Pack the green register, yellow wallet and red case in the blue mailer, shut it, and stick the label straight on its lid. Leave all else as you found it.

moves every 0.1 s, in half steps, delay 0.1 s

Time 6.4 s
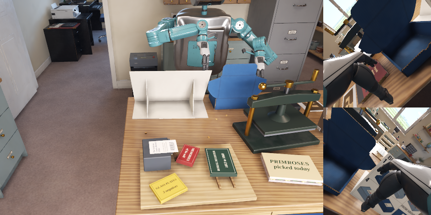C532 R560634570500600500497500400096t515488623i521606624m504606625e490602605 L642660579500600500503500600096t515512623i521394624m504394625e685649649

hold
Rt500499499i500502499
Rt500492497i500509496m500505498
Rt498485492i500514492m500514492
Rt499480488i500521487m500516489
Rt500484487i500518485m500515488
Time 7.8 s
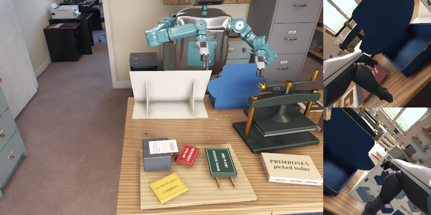C532 R558633570500600497498497400096t515469612i521622613m504624614e487602606 L641658580499600498506502600096t515509624i521399625m504398625e686649649

R424456482471484493500t500506503i500494504 L484420523484528509500t500498500i500501500m500501500
R420454480468484493500t500504502 L483414524484530509500t500488502i500507501m500503500
R420454480468484493500t500504502m500499501 L483414524484530509500t500498500i500501500
R420456480471484493500t500503501i500493502m500496501 L483416524482530510500t500489501i500506501m500504500
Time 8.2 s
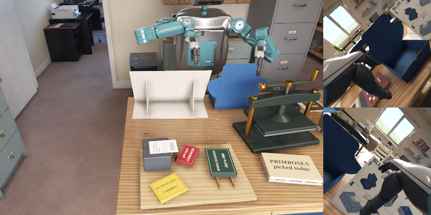C532 R544624565506597478508477403096t515479618i521612621m504613621e469602615 L638642584492599488525513596086t515503625i521403626m504401625e689645649

R420456480471484493500t500495497i500499500m500500501 L484416523482530510500t500481500i500511501m500507500e503484483
R420456480468484493500t501500500 L484416523484530509500t500504499i500498499m499500500e500482476
R420456480468482493500t500511503i500494502m500496501 L484416523484530509500m500498500
R420456480468482493500t500501501i500502500m500500499 L484416523484532509500
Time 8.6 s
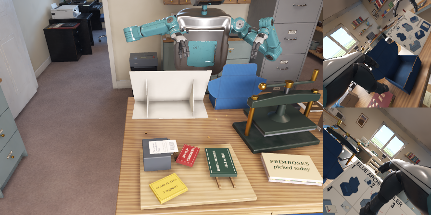C532 R527614560514590458518456412096t515479618i521610621m504612622e452604631 L634624589482596478544527586065t515489626i521411627m504407625e690640646

R419456478470484492500t500500499i500501500m500499500 L484416523482532510500
R421456477470484492500t500496499i500505498m500503499 L484416523482530510500
R425458479470484492500i500502499 L484420523484528509500
R429462481471484493500t500499500 L485424520486528507500e497468463
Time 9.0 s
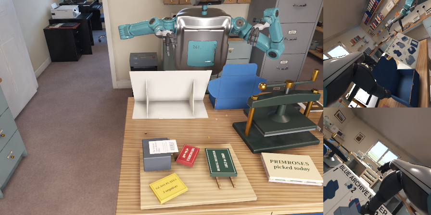C532 R511605555525577441525436427096t515483619i521610621m504611622e441604649 L630606593471591472559541569083t515502624i521404625m504404625e691634640

R443468484477488494500 L489440515487524506500e492476467
R459478487485492496500 L492460510492516506500e491484477
R478486493492496498500 L496478505
L498492501498502501500
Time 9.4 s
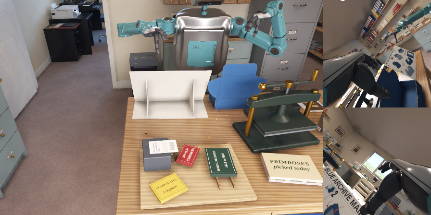C532 R499597551534565432529424441096t515482620i521612621m504612622e438603657 L627593597462587469568549555084t515502624i521404625m504404625e690628633

hold
L500502500
hold
B500498501
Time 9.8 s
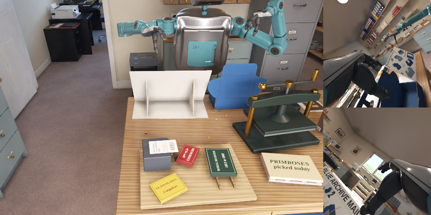C532 R498597551534564431529424442096t515482620i521612621m504612622e438603658 L627592597461587469568550554084t515502624i521404625m504404625e690628633

B499494504
B498488508
B497482513
B496476517
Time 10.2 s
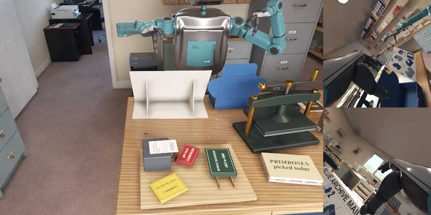C532 R497597551535565432530424443096t515482620i521612621m504612622e436603656 L626592598461587468567550554084t515502624i521404625m504404625e688628635

B495470520
B494464524
B493459528
B492455531
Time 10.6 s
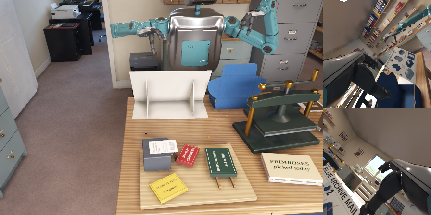C532 R494597549539565434533424444096t515482620i521612621m504612622e426603651 L619592604463587466564550558084t515502624i521404625m504404625e679628644

B492450534
B492446537
B492442540
B491439542
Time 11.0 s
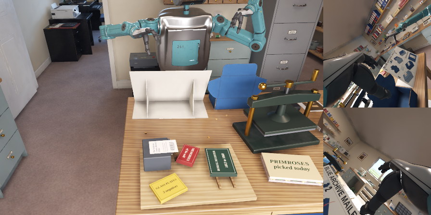C532 R488597545545565438538424448096t515482620i521612621m504612622e411603639 L607592613467587462557550565084t515502624i521404625m504404625e662628659

B490436544
B490433546
B490430547
B490429548
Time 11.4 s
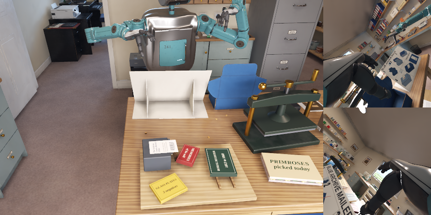C532 R481597540553565445545424454096t515482620i521612621m504612622e392603623 L590592623472587458548550572084t515502624i521404625m504404625e639628676

B490429549
B490428550
B490428550
B490428549
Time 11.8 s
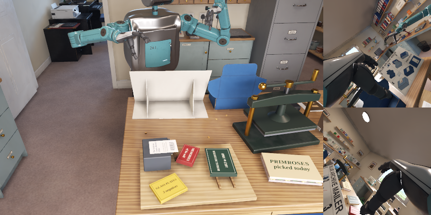C532 R474597532561565454552424461096t515482620i521612621m504612622e374603601 L570592631479587455537550578084t515502624i521404625m504404625e610628691

B490429548
B490431547
B490433546
B491436544
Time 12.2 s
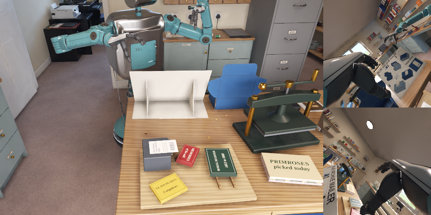C532 R468597524567565463557424469096t515482620i521612621m504612622e359603577 L548592636486587452525550583084t515502624i521404625m504404625e579628701

B491439542
B491442539
B492446537
B492450534
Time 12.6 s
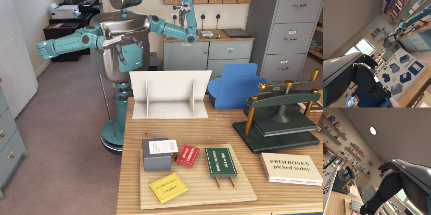C532 R465597516571565472560424477096t515482620i521612621m504612622e349603555 L530592637492587451514550585084t515502624i521404625m504404625e552628706

B493455531
B494460528
B494465524
B495470520
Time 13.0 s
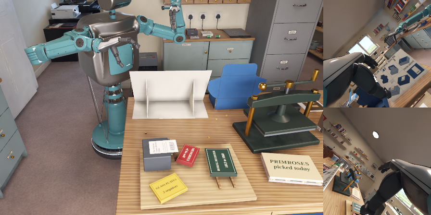C532 R463597510574564479562424483096t515482620i521612621m504612622e344603537 L515592637497587450506550586084t515502624i521404625m504404625e531628707

B496476516
B497482513
B497488509
hold
